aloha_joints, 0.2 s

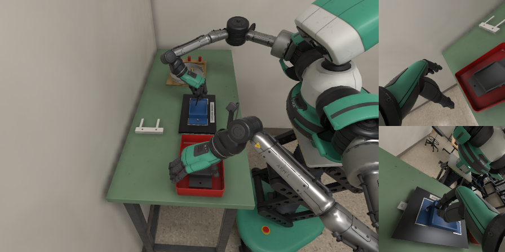R joints 107 33 -105 70 131 -113 -131, 473 -189 81, -10 0 -99, -98 16 10, 0, tips 15 38 124, 24 53 125, 5 54 125, -10 43 56, -22 42 51. L joints 94 83 -68 129 73 -78 46, 464 279 169, 0 1 -100, -100 1 0, 96, tips 15 10 124, 21 -102 125, 4 -104 125, -12 -104 121, -28 -102 104. Torso joints 211. Base. Camera 448 622 695, 6 -70 -71, -100 -7 -2
[1.640, 1.445, -1.180, 2.251, 1.281, -1.355, 0.807, 1.00, 0.015, 0.010, 0.124, 0.021, -0.102, 0.125, 0.004, -0.104, 0.125, -0.012, -0.104, 0.121, -0.028, -0.102, 0.104, 1.876, 0.577, -1.839, 1.228, 2.283, -1.964, -2.278, 0.00, 0.015, 0.038, 0.124, 0.024, 0.053, 0.125, 0.005, 0.054, 0.125, -0.010, 0.043, 0.056, -0.022, 0.042, 0.051, 0.211, 0.000, 0.000, 0.000]

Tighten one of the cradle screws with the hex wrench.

[1.641, 1.445, -1.180, 2.252, 1.281, -1.355, 0.807, 1.00, 0.015, 0.011, 0.124, 0.021, -0.103, 0.126, 0.004, -0.103, 0.126, -0.012, -0.104, 0.121, -0.028, -0.103, 0.103, 1.872, 0.570, -1.838, 1.223, 2.274, -1.956, -2.279, 0.00, 0.017, 0.054, 0.118, 0.022, 0.044, 0.122, 0.005, 0.046, 0.121, -0.010, 0.043, 0.056, -0.022, 0.042, 0.052, 0.211, 0.000, 0.000, 0.000]
